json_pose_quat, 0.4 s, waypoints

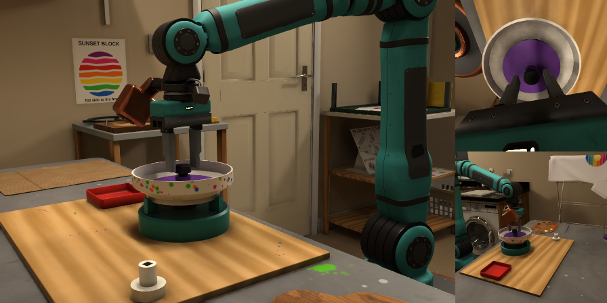R 531 -297 138, 0 0 -100, 97 -24 0, 48. Camera 1222 253 316, -83 -54 -18, -54 84 -2
{"arm": {"position": [0.531, -0.297, 0.138], "rotation": [0.001, -0.786, -0.618, -0.002], "gripper": 0.048}}

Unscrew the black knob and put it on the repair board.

{"arm": {"position": [0.531, -0.297, 0.134], "gripper": 0.026}}
